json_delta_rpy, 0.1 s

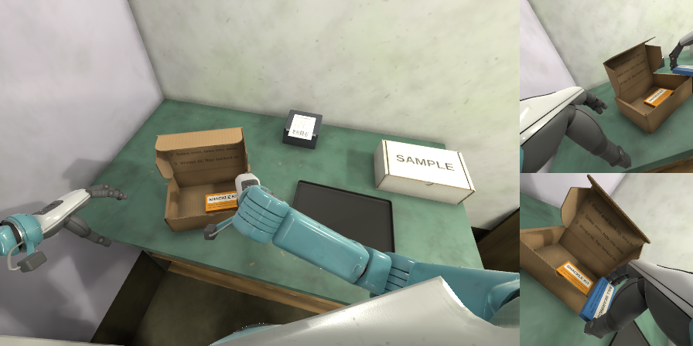R 404 -66 112, 11 -2 -99, 99 -11 12, 80, tips 15 1 124, 21 95 126, 4 96 125. L 435 236 135, 8 -42 -91, -92 31 -22, 90, tips 15 6 124, 21 -100 126, 4 -99 126. Base. Head -15 52. Camera 111 -19 614, 60 -16 -79, -26 -97 0

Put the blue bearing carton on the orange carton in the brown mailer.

{"right": {"position": {"x": 13.6, "y": 14.1, "z": -1.1}, "grip": 0.67}}
